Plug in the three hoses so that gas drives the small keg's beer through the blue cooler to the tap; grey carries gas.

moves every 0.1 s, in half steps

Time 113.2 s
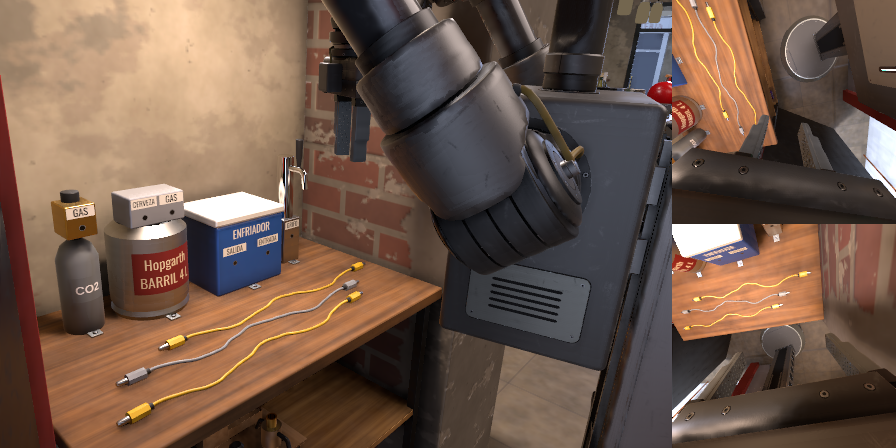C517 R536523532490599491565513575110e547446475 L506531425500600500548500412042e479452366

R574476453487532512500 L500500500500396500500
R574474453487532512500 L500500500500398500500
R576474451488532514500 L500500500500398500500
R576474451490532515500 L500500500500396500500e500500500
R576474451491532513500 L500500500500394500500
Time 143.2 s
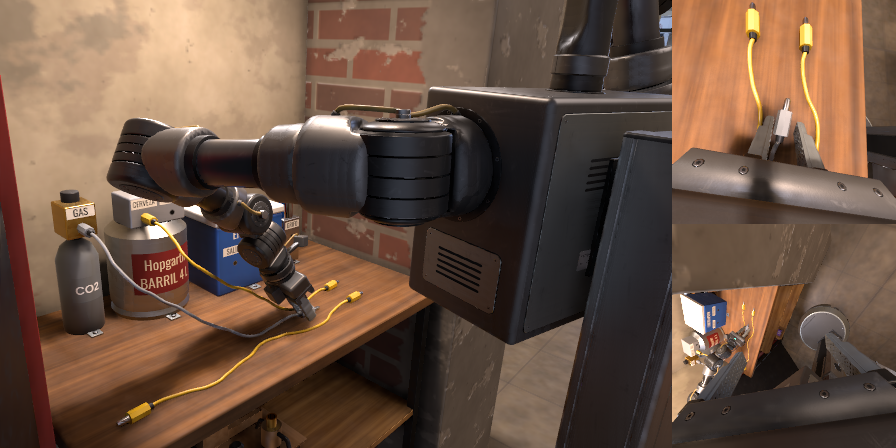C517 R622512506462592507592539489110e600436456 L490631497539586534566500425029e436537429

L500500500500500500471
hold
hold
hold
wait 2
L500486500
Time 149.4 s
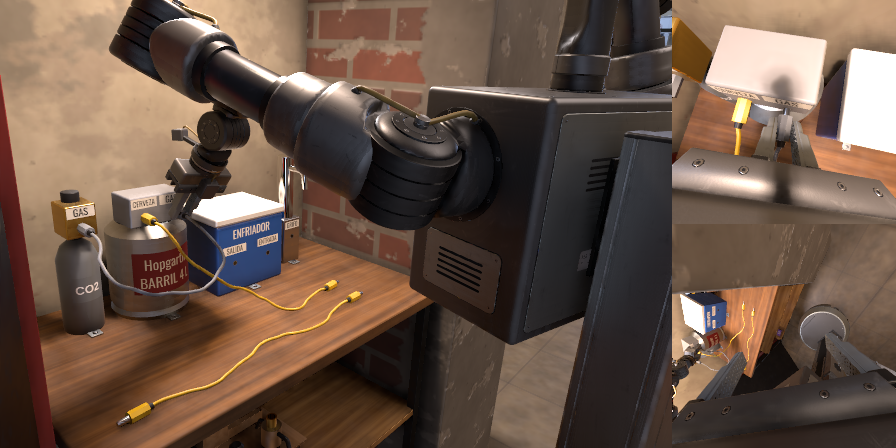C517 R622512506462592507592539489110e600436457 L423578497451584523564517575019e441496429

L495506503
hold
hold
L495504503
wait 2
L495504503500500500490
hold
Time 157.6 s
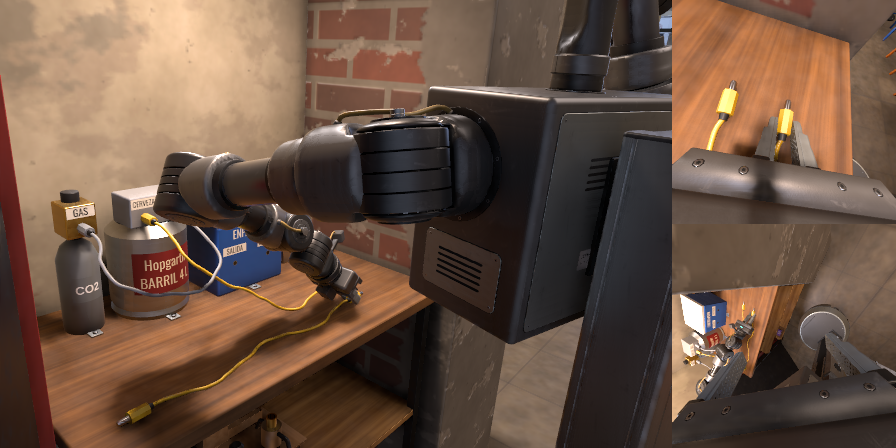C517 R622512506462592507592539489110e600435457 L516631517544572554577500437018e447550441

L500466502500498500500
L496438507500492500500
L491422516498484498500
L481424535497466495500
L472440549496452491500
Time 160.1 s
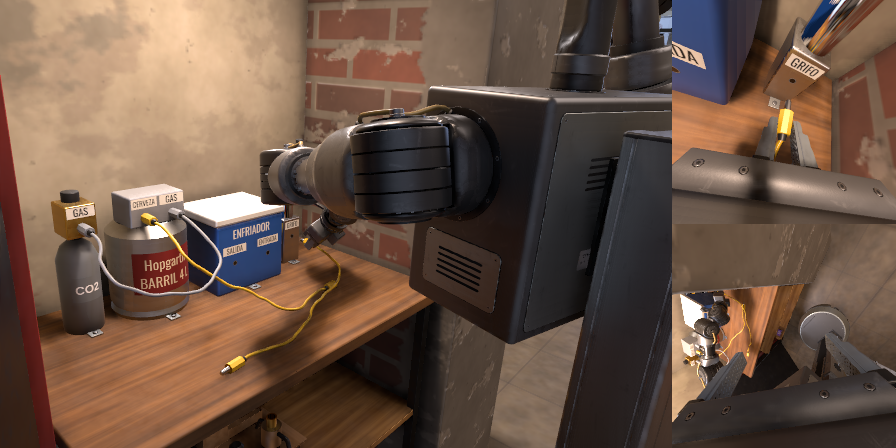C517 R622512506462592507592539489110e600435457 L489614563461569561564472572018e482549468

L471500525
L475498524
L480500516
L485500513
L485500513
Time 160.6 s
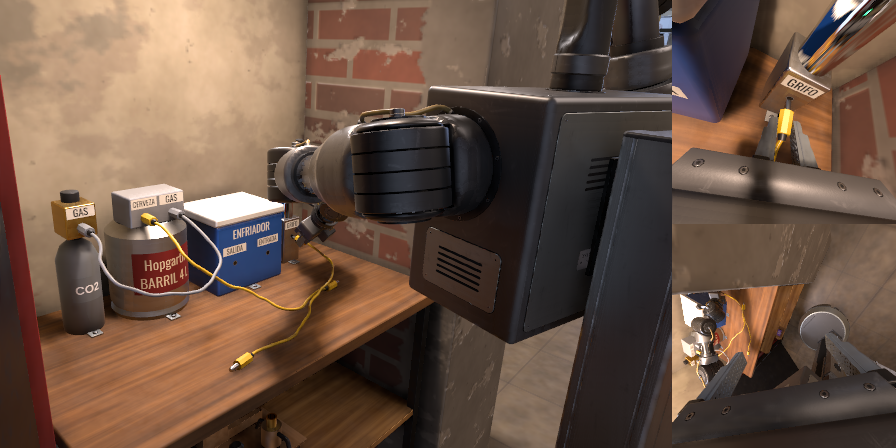C517 R622512506462592507592539489110e600435457 L483615568461569561563472572018e485548469

L485500513
L478500516
L473500521504498503500
L468502526
L461504531505498505500
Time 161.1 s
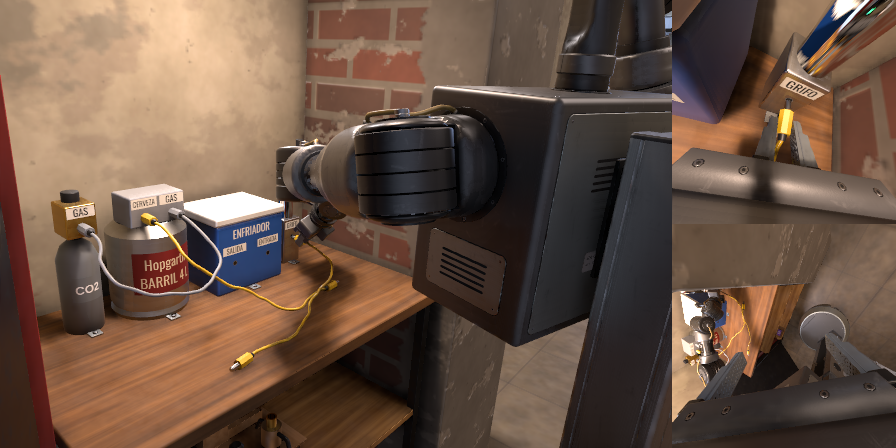C517 R623512504462592508592539489110e600435456 L483615569462571560563473572018e488548471

L456504536
L451504541
L446506544509496506500
L491514513498500500500
hold
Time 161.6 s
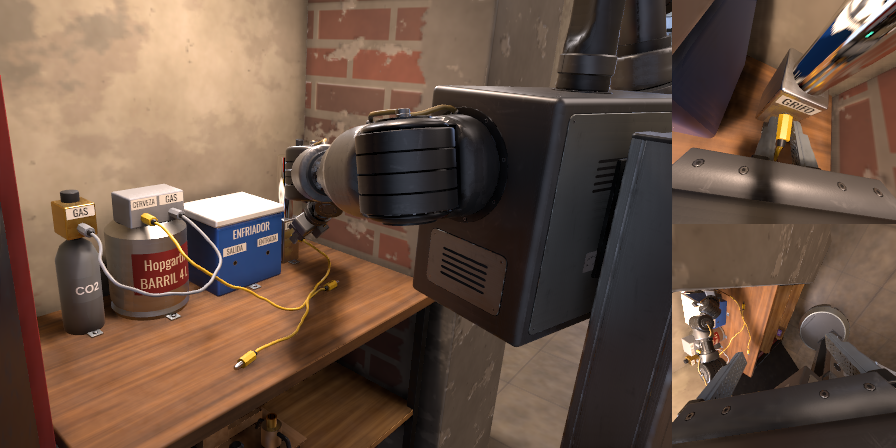C517 R622512505462592508592539489110e600435457 L479614572460569560563473573019e490548472

hold
hold
L518516491
R504500503 L518516493495502495500
L518516493
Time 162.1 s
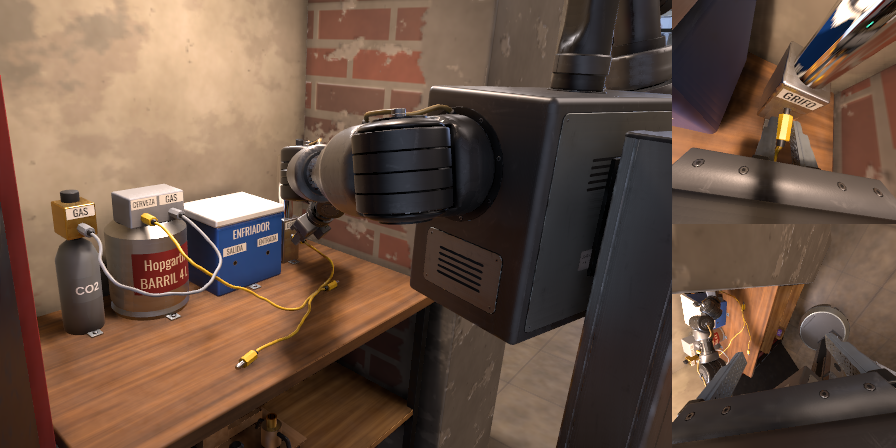C517 R622512506462592507592539489110e600435457 L480615571460570559563474573018e490548471

L520516490497504493500
L519516487497502493500
hold
hold
R500500502
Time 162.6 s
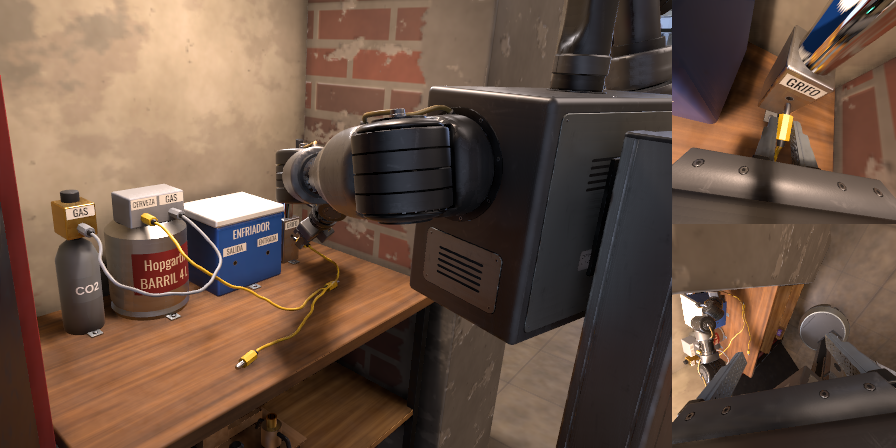C517 R622512506462592507592539489110e600435456 L483617570463571559563472572018e488549471

hold
hold
hold
L500498498
hold
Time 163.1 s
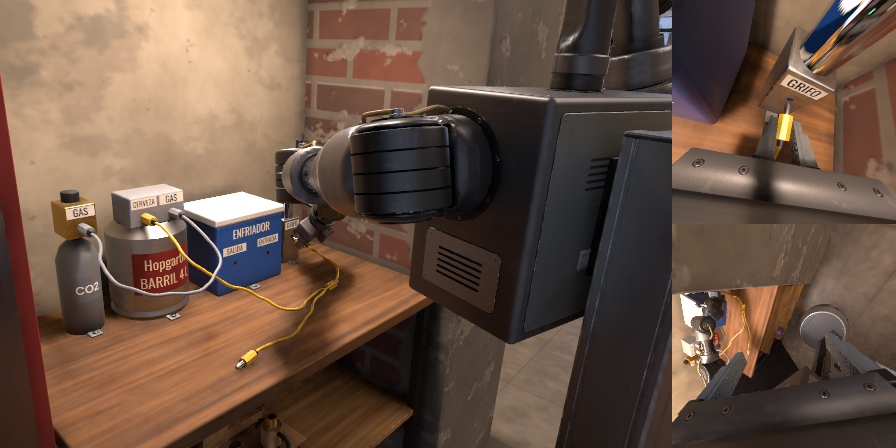C517 R622512506462592507592539489110e600435457 L483617570463571559563472573018e488549471

hold
hold
L498496498498502500500
L501494496494504499500
L501490496492506498500
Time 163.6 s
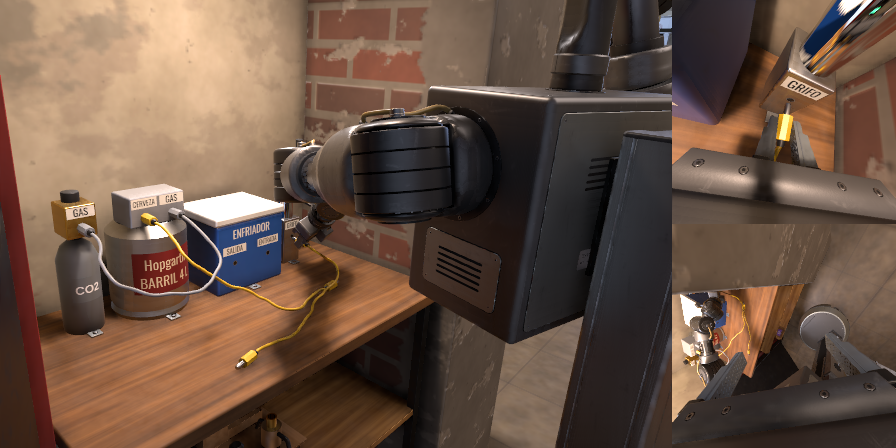C517 R622512506462592507592539489110e600435457 L483616569464573559564474572018e487548471

L500492498492506498500
hold
L496500501
L495500503
L493500507
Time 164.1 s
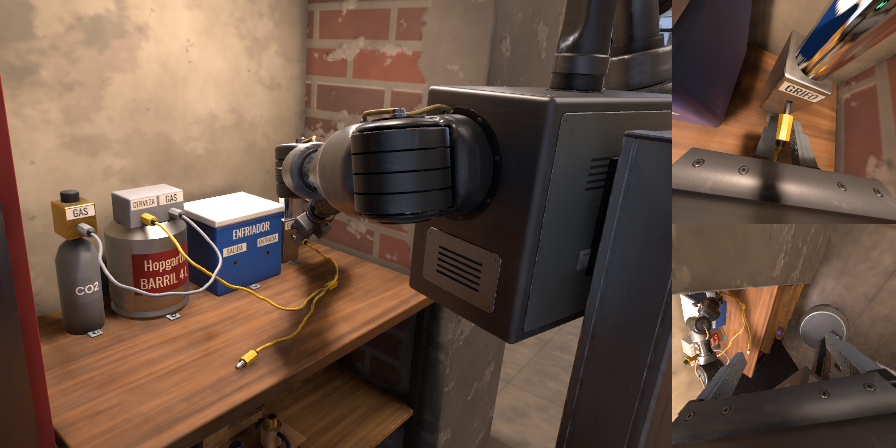C517 R622512506462592507592539489110e600435457 L482615569466575557566476571018e488546471

L493498507
L493498507
L492500509
L490502508
hold
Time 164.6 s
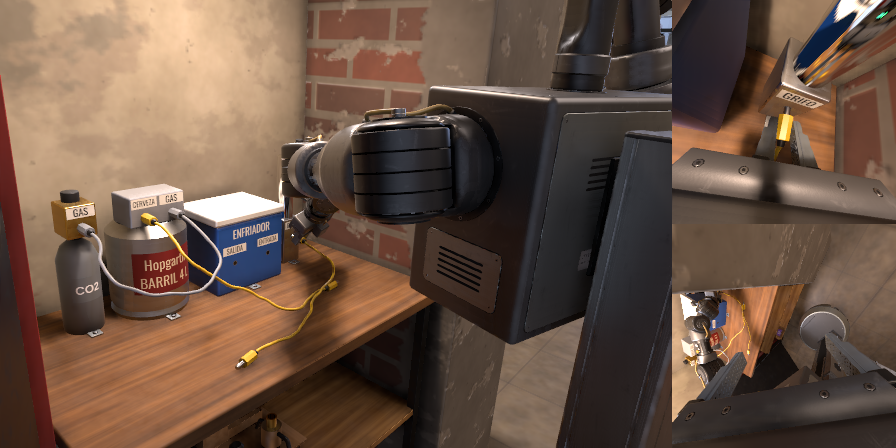C517 R622512506462592507592539489110e600435457 L481615571466575557566476571018e491546472

hold
hold
L493502507
L488504510
L485504513
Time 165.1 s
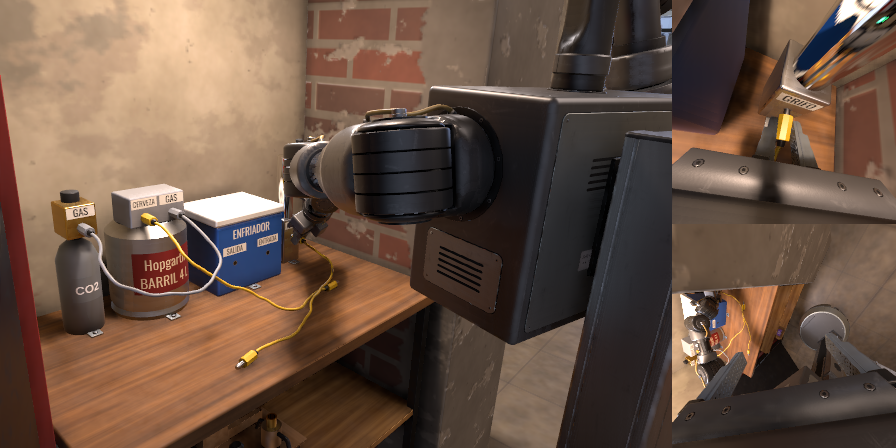C517 R622512505462592507592539489110e600435457 L480615571466575557566476571018e492546472

L485506513
L485506511
hold
hold
hold
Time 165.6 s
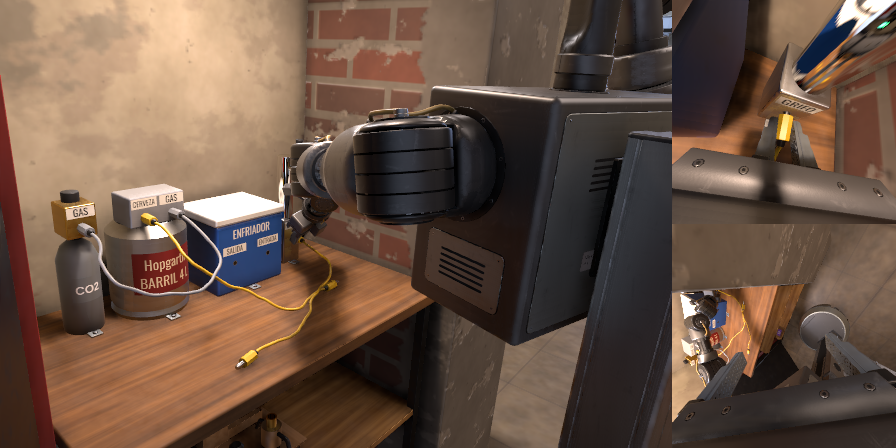C517 R622512505462592508592539489110e600435457 L479615572466575557566476571018e494546473

hold
L483506515
L480506518
L477506522504498503500
L473508523
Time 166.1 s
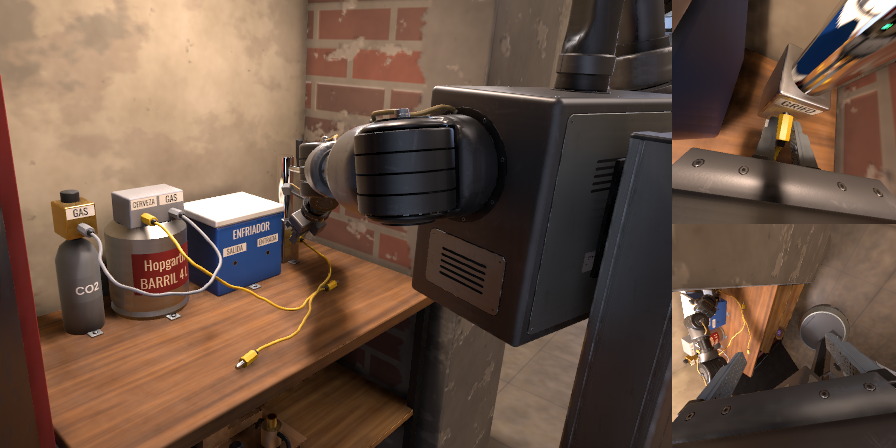C517 R623512504462592508592539489110e600435457 L479615572467576556566476572018e498546474

hold
hold
L482504519505500503500
L488502510504500501500
L495502505
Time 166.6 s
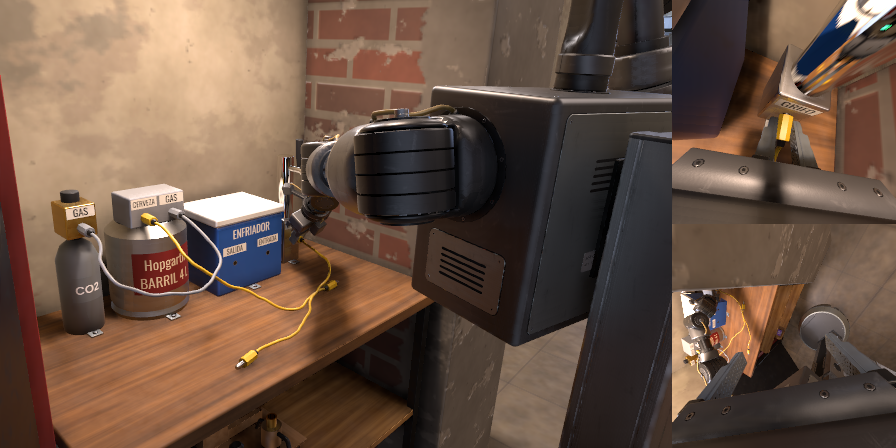C517 R622512506462592507592539489110e600435457 L479615572466576555565476572018e494545473

L500502500
L502500498
hold
hold
hold
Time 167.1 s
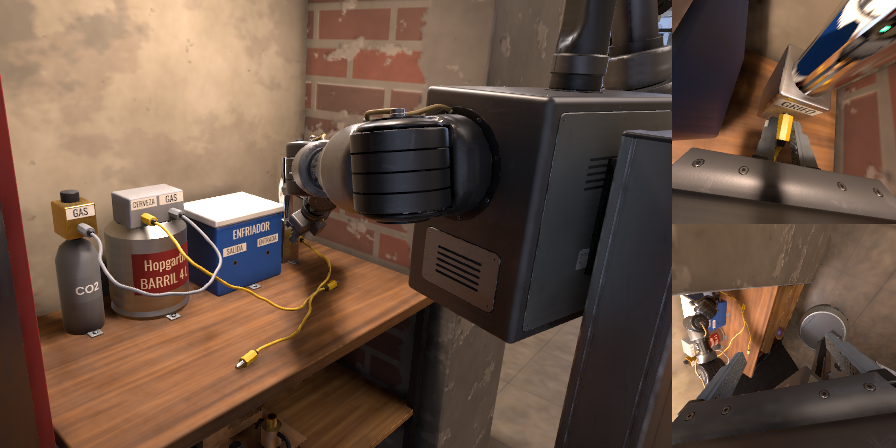C517 R622512506462592507592539489110e600435457 L479615572467576556565476572018e493546473

L502500500502500502510
L502500498502500502507
hold
L498500500
L500500500504498503500
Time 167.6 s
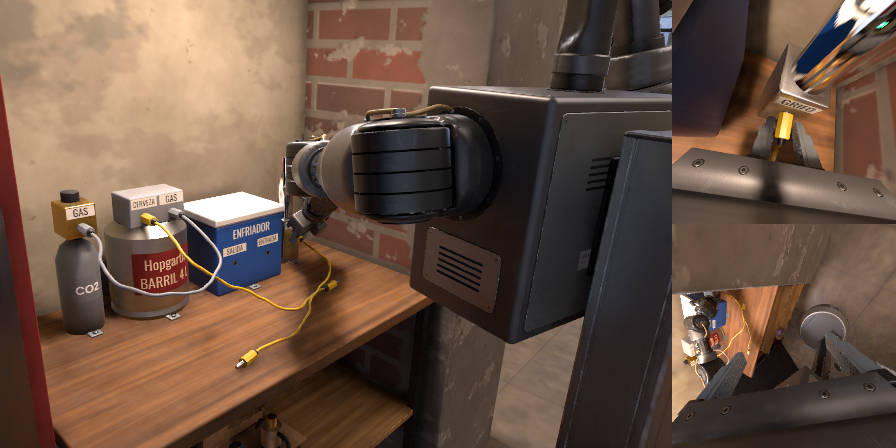C517 R622512506462592507592539489110e600435457 L479615572466575557566476572025e492546473

L505500495508496510500
L505498493510496512500
hold
L500498498
hold
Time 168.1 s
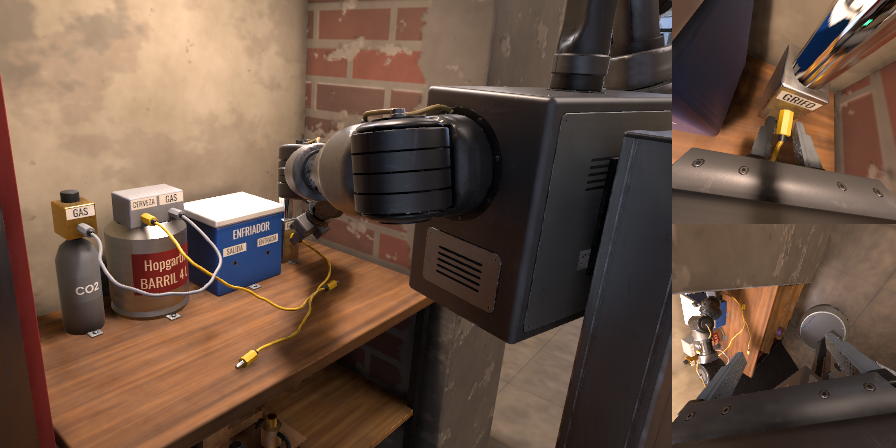C517 R622512506462592507592539489110e600435457 L480614571460570560565476572025e489547471

L500500500500500500475
hold
hold
hold
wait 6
L502500500
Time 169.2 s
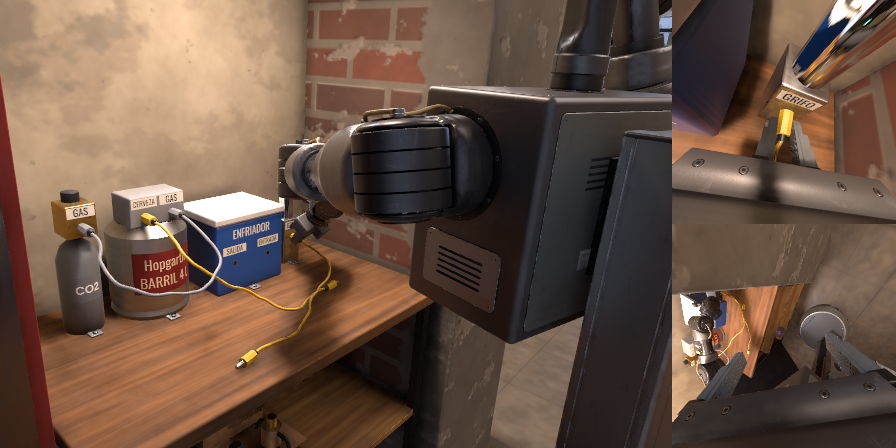C517 R622512506462592507592539489110e600435457 L480614571460570560565476572018e489547471

hold
hold
L497502504502500500500
L493502507
L487504512
L483504515502500502500
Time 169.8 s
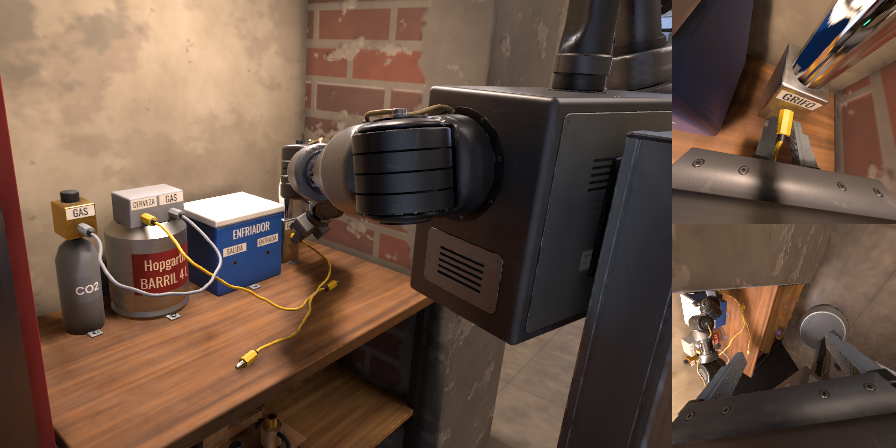C517 R622512505462592508592539489110e600435457 L480614571460570560565476572018e490547472

L478506520
L475506524504500503500
L475506522
L478506520
L485504513504500501500
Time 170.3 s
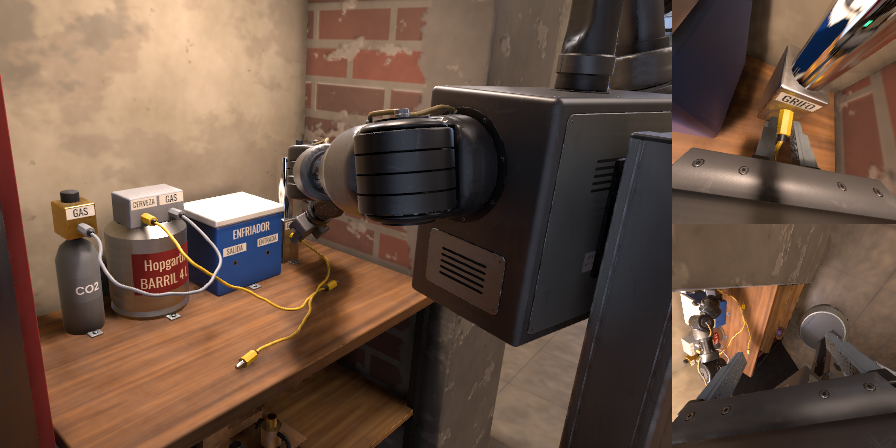C517 R623512504462592508592539489110e600435457 L480614572460570559566476572018e492548472

L495502505502500500500
L502500500
L507498495
L507498495
hold
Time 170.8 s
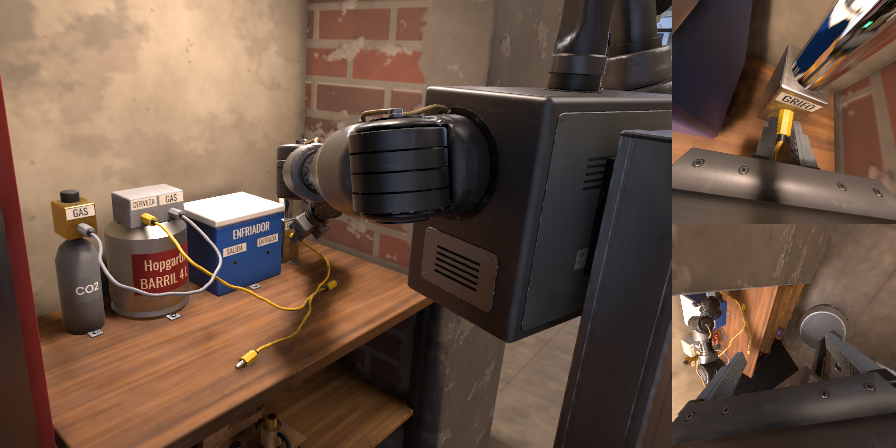C517 R621513506462592507592538489110e600435457 L480614572460570560566476572018e489547471

L507498495
hold
hold
L507498493500500500510
hold
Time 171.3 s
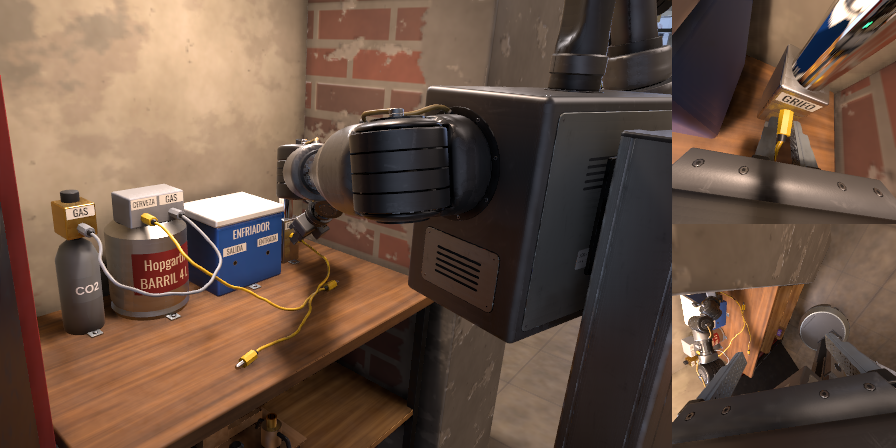C517 R621513506462592507592538489110e600435457 L480614572460570560566476572018e489547471

hold
hold
hold
hold
L502496498500500500514
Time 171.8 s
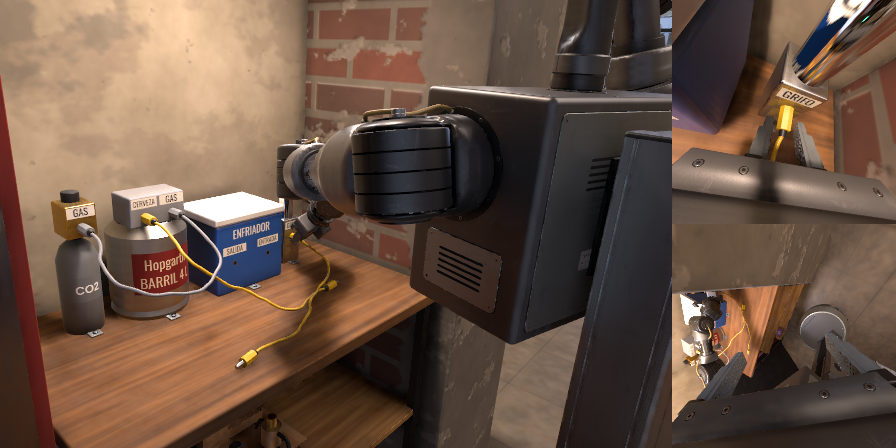C517 R622512506462592507592539489110e600435457 L481614571460570560566476572035e488547471

L508484489
L516468473
L523450454500496500500
L520446431496486499500
L512454409492472498500
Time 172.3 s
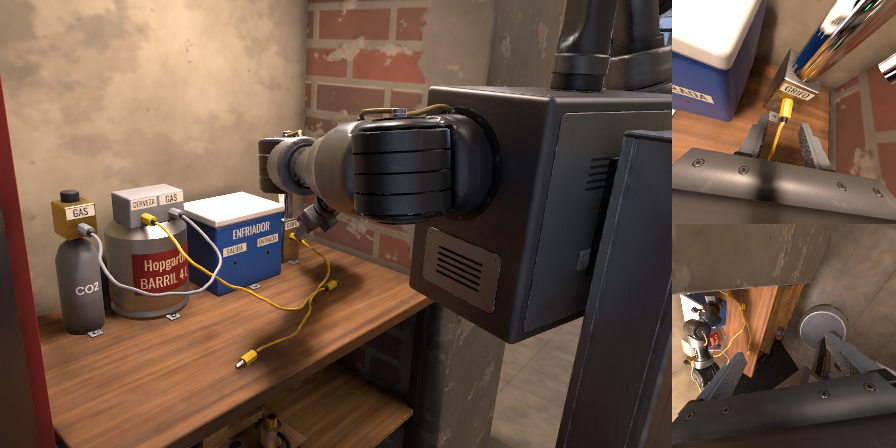C517 R622512506462592507592539489110e600435457 L485606562458570558563476574042e480543469

L501472404492464498500
L497488422493468496500e515484509
L496498440493472496500e524434521
L491500443492470498500e535402527
Re500500498 L485502430490464498500e542394525
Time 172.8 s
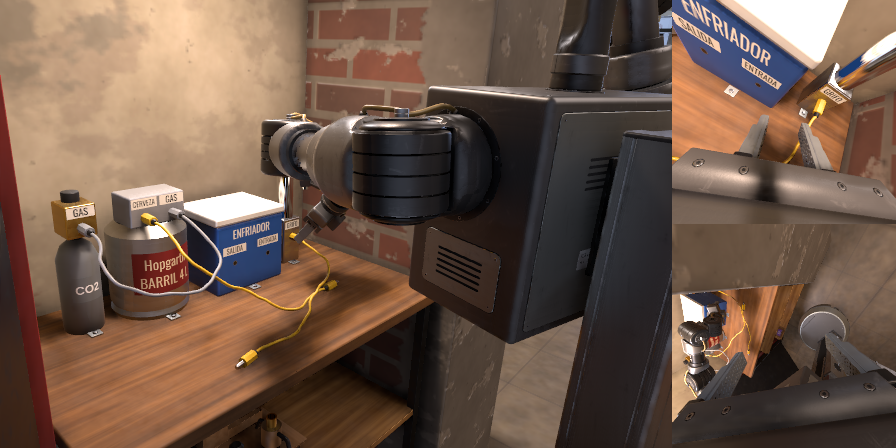C517 R622512506462592507592538489110e600435457 L484602543447574542541479589042e483534471

L482502407489452494500e544398517
L477500389489444492500e537408509
L477500381489440492500e528428503
L477500381489440492500e515446499
L480502386490442490500e499456494
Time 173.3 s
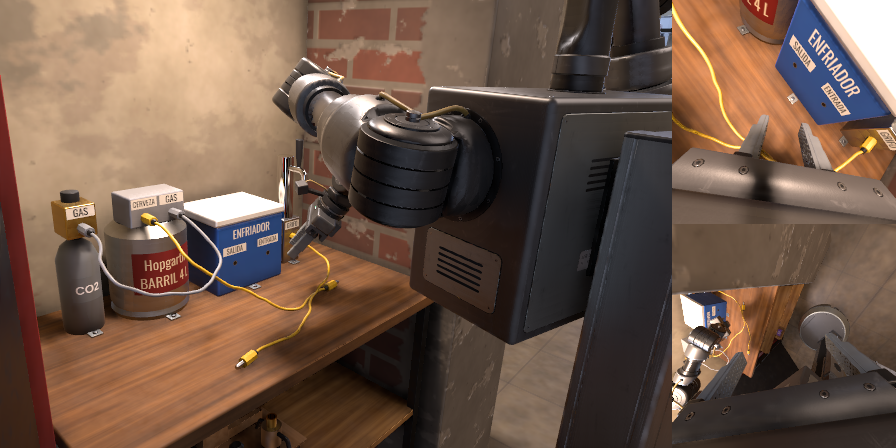C517 R622512506462592507592539489110e600436456 L479603517440579511497485599042e489513473

L480504386490442488500e488452487
L480506384492442488500e479456484
L480510386494442489500e471460480
L480516386494442487500e454472475
L480524386496440487500e433492468
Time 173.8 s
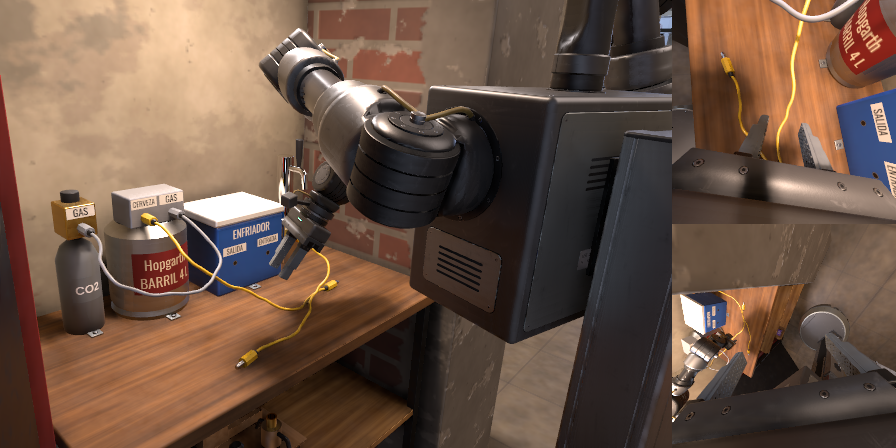C517 R622512506462592507592539489110e600435457 L474605488451585479449492586042e483503468

L481530388498442487500
L483534393498444487500
L485534399500450488500
L488530418502458490500
L491520443502470492500
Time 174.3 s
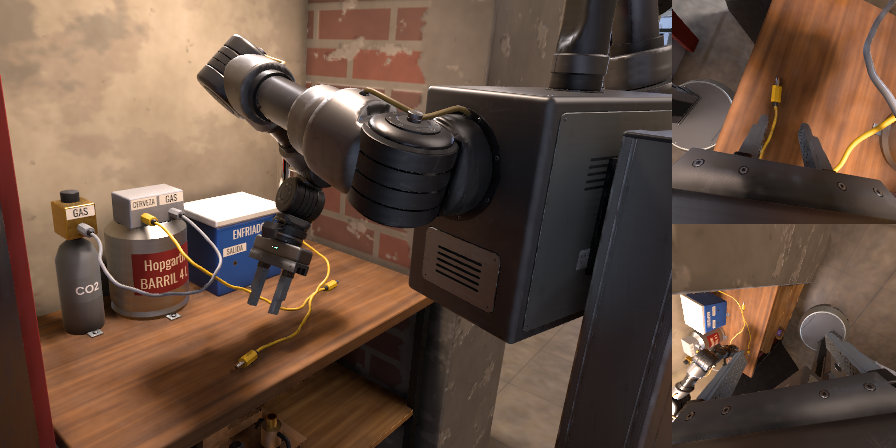C517 R622512506462592507592539489110e600435457 L470613463473589462416498555042e461508456

L496512469501482496500
hold
L500500498
L500498500
hold
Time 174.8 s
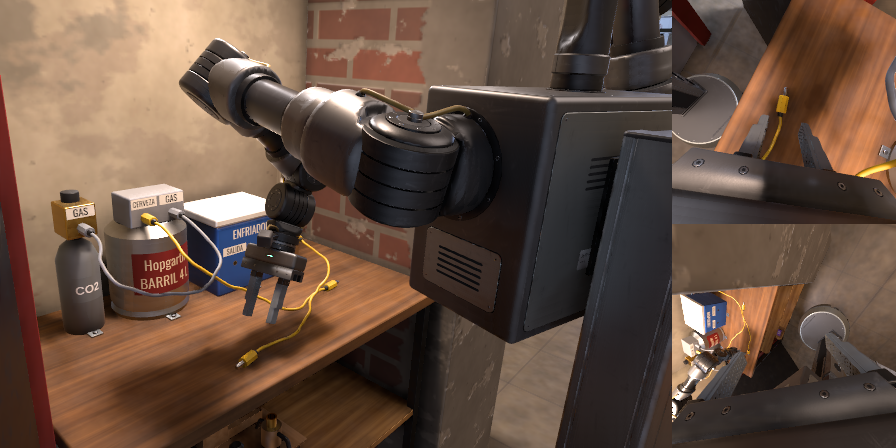C517 R622512506462592507592539489110e600435457 L469614459478589461412499548042e456509453

L500502498500500500496
L499510496
L498522491498500500500
L493538482
L491552476
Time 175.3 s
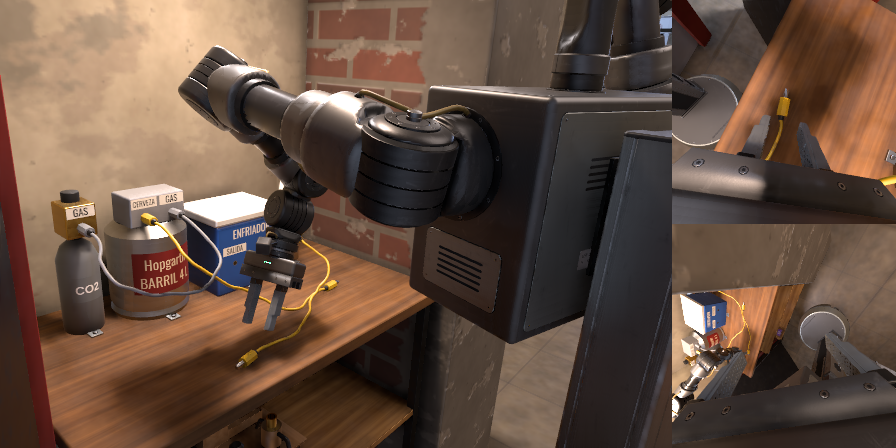C517 R622512506462592507592539489110e600435457 L469618457478589460412500548038e456513453

L489556471e487536495
L491550476500500498500
L492538480
L494528487
L495518493
